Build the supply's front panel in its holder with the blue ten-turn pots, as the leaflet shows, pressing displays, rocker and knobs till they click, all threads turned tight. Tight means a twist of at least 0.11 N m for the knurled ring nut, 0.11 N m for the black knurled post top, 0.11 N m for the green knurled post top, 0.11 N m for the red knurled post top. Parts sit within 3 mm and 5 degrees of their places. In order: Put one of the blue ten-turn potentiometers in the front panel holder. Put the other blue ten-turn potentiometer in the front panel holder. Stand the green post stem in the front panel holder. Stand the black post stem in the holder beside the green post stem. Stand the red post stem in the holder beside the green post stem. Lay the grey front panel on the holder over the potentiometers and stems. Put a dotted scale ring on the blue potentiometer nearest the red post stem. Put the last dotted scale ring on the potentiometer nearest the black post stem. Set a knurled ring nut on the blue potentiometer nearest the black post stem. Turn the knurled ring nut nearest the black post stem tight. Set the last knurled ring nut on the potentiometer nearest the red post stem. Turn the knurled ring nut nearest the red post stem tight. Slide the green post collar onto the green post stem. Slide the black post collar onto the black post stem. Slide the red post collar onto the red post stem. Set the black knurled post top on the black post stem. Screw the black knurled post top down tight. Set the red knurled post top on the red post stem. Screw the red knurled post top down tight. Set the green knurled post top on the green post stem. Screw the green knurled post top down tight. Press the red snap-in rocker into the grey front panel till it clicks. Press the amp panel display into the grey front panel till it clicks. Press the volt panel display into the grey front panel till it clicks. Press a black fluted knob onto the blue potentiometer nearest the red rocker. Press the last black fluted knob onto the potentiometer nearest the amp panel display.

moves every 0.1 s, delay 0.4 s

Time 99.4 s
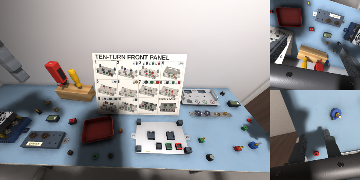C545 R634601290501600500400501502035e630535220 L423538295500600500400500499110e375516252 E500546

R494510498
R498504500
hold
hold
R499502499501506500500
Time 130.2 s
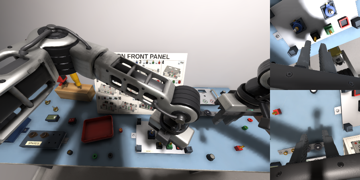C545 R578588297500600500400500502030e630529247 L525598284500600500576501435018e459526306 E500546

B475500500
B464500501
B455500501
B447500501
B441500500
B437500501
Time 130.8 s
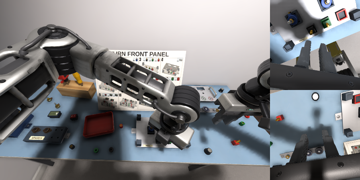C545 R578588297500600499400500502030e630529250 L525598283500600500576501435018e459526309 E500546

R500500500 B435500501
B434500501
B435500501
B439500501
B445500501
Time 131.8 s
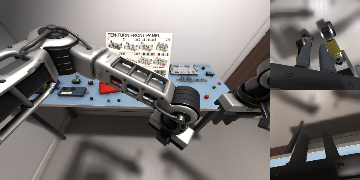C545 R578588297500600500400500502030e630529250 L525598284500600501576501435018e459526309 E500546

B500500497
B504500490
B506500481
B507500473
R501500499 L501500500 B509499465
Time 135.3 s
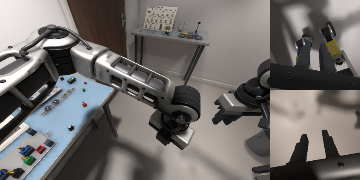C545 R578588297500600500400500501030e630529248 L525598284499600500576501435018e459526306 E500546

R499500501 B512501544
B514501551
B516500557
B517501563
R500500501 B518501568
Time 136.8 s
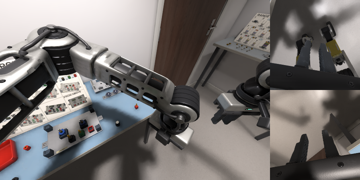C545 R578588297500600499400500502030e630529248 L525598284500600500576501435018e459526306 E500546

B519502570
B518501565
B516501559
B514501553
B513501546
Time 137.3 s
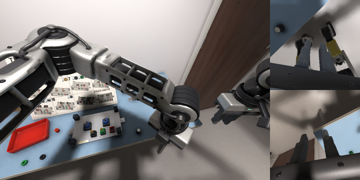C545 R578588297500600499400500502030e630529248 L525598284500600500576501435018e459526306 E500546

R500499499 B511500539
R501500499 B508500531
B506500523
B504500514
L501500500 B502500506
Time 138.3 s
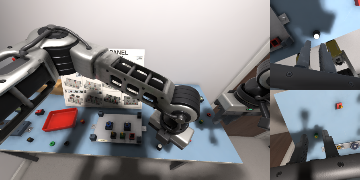C545 R578588297500600499400500502030e630529248 L525598284499600500576501435018e459526306 E500546

R484498496 L478484503500500500503
R472509494500499500500 L461484506
R465524492 L447487507
R464532492500499500500 L440490507
R468533493501499500500 L439493507
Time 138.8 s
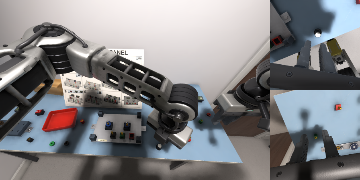C545 R573588296500600500400500501030e630529250 L519594284500600500576501435021e454523307 E500546

R479528495 L438494508
R489521497 L438494508500500500504
R496512499 L439494507e432496465
Re499498502 L439495508e435497457
R500500500500499500500 L438494508499500501500
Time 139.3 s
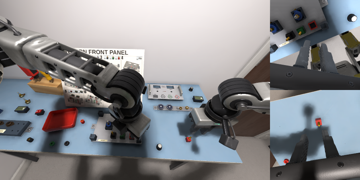C545 R558603292500600500400500500030e624533266 L490589288500600501576500435021e420519302 E500546

L438494508499500501503
L438495507
L438496507
L439498508
L442500508
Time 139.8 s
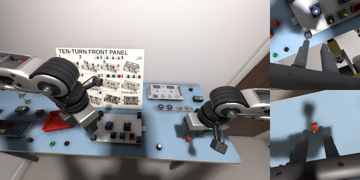C545 R557606292500600500400500499030e623533268 L453586292501600500576500435028e386520277 E500546

L455506506
L470511503
L485509502
hold
hold
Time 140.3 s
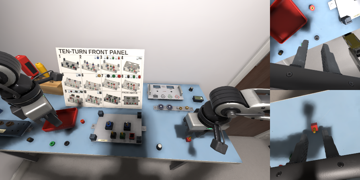C545 R557606292500600500400500499030e623533268 L425586295501600500576500435028e372528247 E500546

hold
R500511498500502500500
R500521497500504501500
R500523497500504501500
R500518499
R500510500500500500500
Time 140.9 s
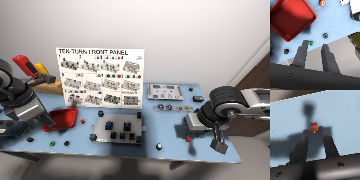C545 R557607292500600500400500500030e623534268 L423588295500600500576500435028e372529244 E500546

R500503500500500500470
R500500500500500500500
hold
hold
hold
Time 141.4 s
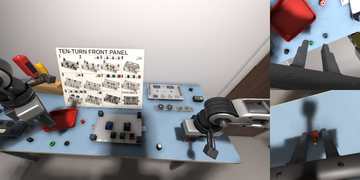C545 R557615291500600500400500503025e622537269 L423588295500600500576500435028e372529244 E500546

hold
R499487500500496500500
R496474500500489500500
R484466500500477500500
R470465502500467499500
R455474502500463499500e468487549 Le500500500
R446485502500463500500e455490556
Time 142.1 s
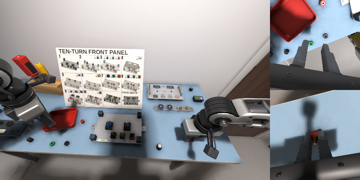C545 R557609291499600500400499496014e623535268 L423588295500600500576500435028e372529244 E500546

R442493503500465500500e445495554
R440498503499466500500
R439501502500467501500
R440504502500467501500
R444510502500465501500
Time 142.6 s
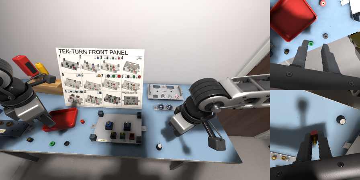C545 R536598291500600500419501441014e603530293 L423588295500600500576500435028e372529244 E500546

R450517502500465501500
R467521502500471501500
R484521501500480500500
R495514501500490501500
hold
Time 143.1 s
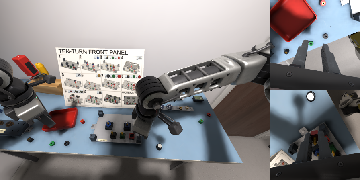C545 R502602292501600500478500403014e571534307 L423588295500600500576500435028e372529244 E500546

R500501501501499500500
hold
R500500500500500500500
hold
R500501500
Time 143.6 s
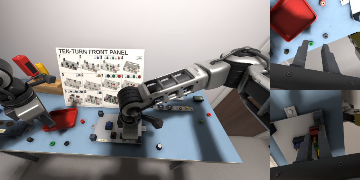C545 R497607293500600500497500400014e566537308 L423588295500600500576500435028e372529244 E500546

R499502500499501500500
R499504500
R499505500
R500505499
R500505500
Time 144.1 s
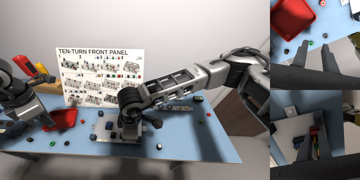C545 R497608293500600500497500400014e566537308 L423588295500600500576500435028e372529244 E500546

R500505500
R500505500
hold
R500502500
hold
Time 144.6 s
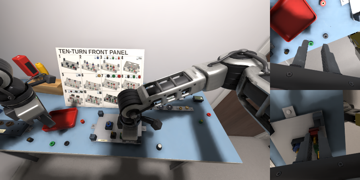C545 R497610293500600499496499400014e566539308 L423588295500600500576500435028e372529244 E500546

hold
R500500500
hold
hold
hold
R500500500500500500510
R500500500500500500506
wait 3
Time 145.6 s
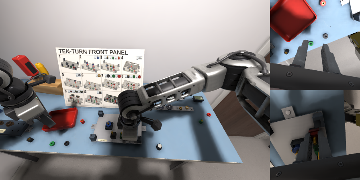C545 R497611293500600499496499400024e565539308 L423588295500600500576500435028e372529244 E500546

hold
R500495500
R500484500
R505474504500496500500
R516470513500485500500
R529474525500476500500
R539486534500472500500
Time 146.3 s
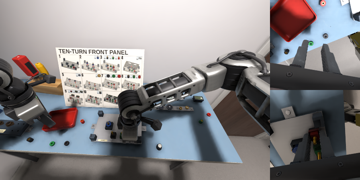C545 R497609292500600499496499400020e566537308 L423588295500600500576500435028e372529244 E500546

R544497538500472500500
R546501540500472500500
R547500540500472500503
R547500540500472499500
R546500540501472499500
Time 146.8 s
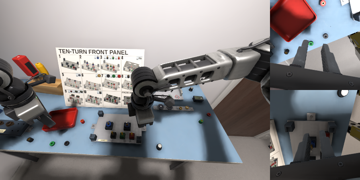C545 R513598307500600500537500407020e584529304 L423588295500600500576500435028e372529244 E500546

R546500540501472500500
R546500540500472500500
R546500540500471499500
R545500540501471499500
R545501539501472500500e503500497
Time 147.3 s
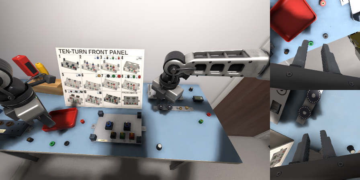C545 R535598327500600500574500433023e600529295 L423588295500600500576500435028e372529244 E500546

R539505533500474500500e499501501
R526512523501478499500
R513516512501484499500
hold
R501503501500498500500
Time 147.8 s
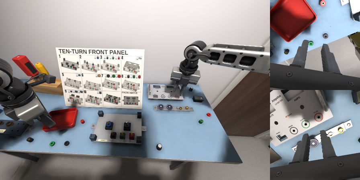C545 R560598348499600500598501479023e603530292 L423588295500600500576500435028e372529244 E500546

hold
hold
R501510497
R503520494500501499500
R503522495
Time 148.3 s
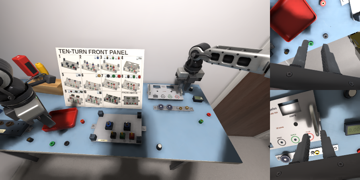C545 R565603353500600500600500498023e602532293 L423588295500600500576500435028e372529244 E500546

R501518499
R500511500
R500504500500500500477
hold
hold
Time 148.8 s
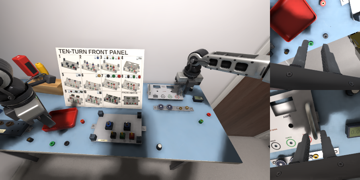C545 R566611352500600500600500497023e602535293 L423588295500600500576500435028e372529244 E500546

hold
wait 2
R500486498
R499474492
R498472473
R498479452
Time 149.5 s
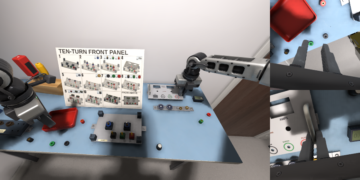C545 R566612352500600500600500497008e602536293 L423588295500600500576500435028e372529244 E500546

R497485441
R494490439e527494468
R483493442e517496477
R471494447e507496490 Le500500500
R459494457e493497509
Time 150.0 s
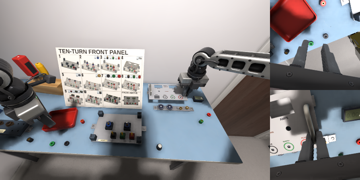C545 R566601337501600501600499497008e614530282 L423588295500600500576500435028e372529244 E500546

R449494467
R442495477
R439496482
R439496485
R439496486e449500536
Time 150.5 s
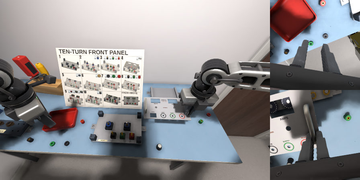C545 R549597308502600500600498497008e614528282 L423588295500600500576500435028e372529244 E500546

R440498487e445501532
R443501488e445504525
R456507491501499502500e457505515
R472511494
R487507498
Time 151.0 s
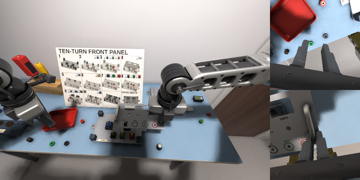C545 R516596299502600500600498497008e587529303 L423588295500600500576500435028e372529244 E500546

R497503500
R500500501500500501500
hold
hold
R501500501500500502500
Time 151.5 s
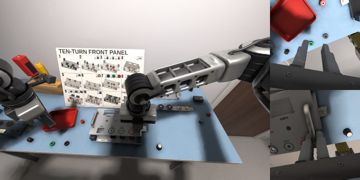C545 R503600296501600500600499497008e572532307 L423588295500600500576500435028e372529244 E500546

R501501501500500503500
R501503501
R500504500
R499505500
R499505499
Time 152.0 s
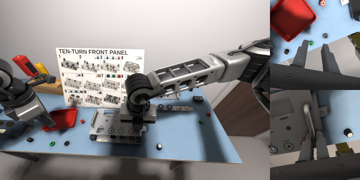C545 R503600296500600500600500497008e574532307 L423588295500600500576500435028e372529244 E500546

R500505500
R500504500
R500504500
R499505500
R499505500
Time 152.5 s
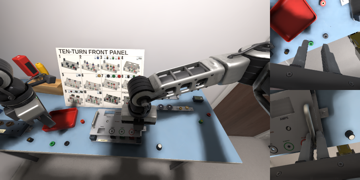C545 R503603296499600500600501497008e574534307 L423588295500600500576500435028e372529244 E500546

R500505500
R500504500
R500504500
R499505500
R500504500
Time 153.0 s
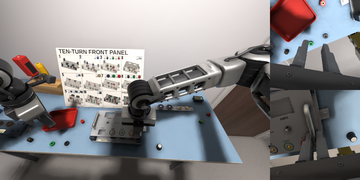C545 R503606296499600500600501497008e573536307 L423588295500600500576500435028e372529244 E500546

R500502500
hold
hold
R500499500
hold
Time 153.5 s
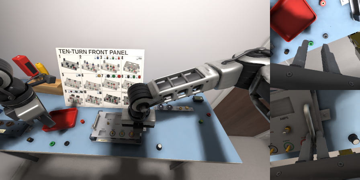C545 R503608296499600500600501497008e573537307 L423588295500600500576500435028e372529244 E500546

hold
hold
R500500500500500500510
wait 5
R500496500
R500485500
R503475503500505500500
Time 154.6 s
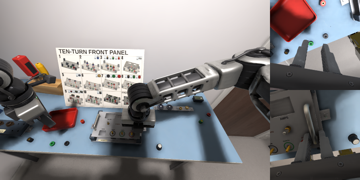C545 R503608296499600500600501497018e573537307 L423588295500600500576500435028e372529244 E500546

R510472509500517500500
R521477517500529500500
R533491527500536500500
R541503535499539500500
R544509538499540500500
R544509538500540499522
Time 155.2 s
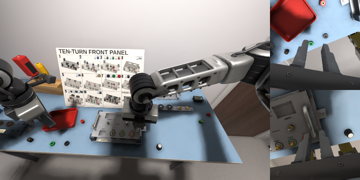C545 R506597299499600500598501480018e580531305 L423588295500600500576500435028e372529244 E500546

R544509537500539499500
R544509536500539499523e522501485
R541510534500538500500e516502488
R533512529500534500500e510504492
R521516518500527499500
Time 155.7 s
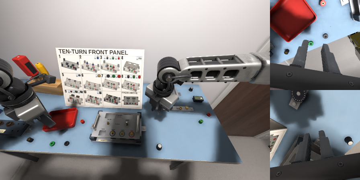C545 R528599318499600500559500419038e598533296 L423588295500600500576500435028e372529244 E500546

R510515508501518499500
R502509502
hold
R500500500500500500500
R500500500
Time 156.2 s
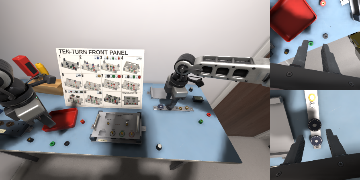C545 R545606333500600499501499400046e603535293 L423588295500600500576500435028e372529244 E500546

R500503499
R501509497
R502515496
R502516497
R501512499
hold
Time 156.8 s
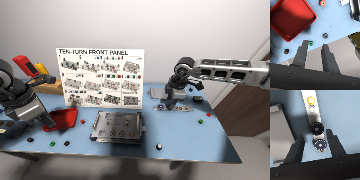C545 R545609333500600500498500400046e603536293 L423588295500600500576500435028e372529244 E500546

R499501500500500500460
R500500500500500500460
R500500500500500500490
R500500500500500500490
R500500500500500500490
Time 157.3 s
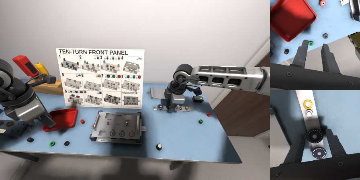C545 R546615332500600500498500400043e603539292 L423588295500600500576500435028e372529244 E500546

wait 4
R499487500
R497474499
R486465493
R473463486
R461471481
R453483476e474490519
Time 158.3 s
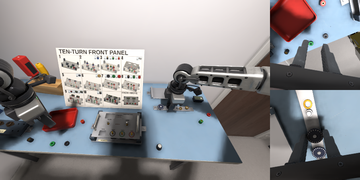C545 R545609332500600500498500400033e603536292 L423588295500600500576500435028e372529244 E500546

R449493474
R448497474
R448500474
R448501474
R449504474
